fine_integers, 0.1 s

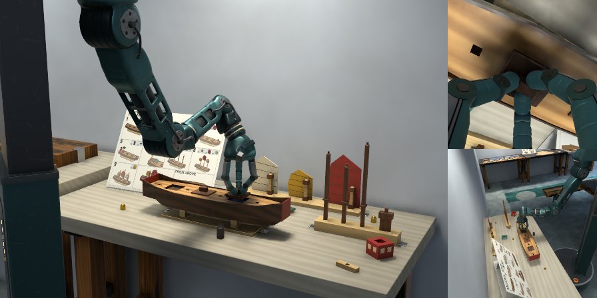R 487 194 858, 0 0 -100, -58 81 0, 10, tips 0 -12 152, 12 7 152, -12 7 152. Base. Camera -227 -1280 1377, 40 89 -24, 91 -41 0
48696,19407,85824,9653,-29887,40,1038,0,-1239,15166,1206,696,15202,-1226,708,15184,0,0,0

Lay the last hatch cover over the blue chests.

48719,19415,85507,9659,-29896,33,0,0,-414,14732,-294,96,14404,177,106,14460,5,0,2
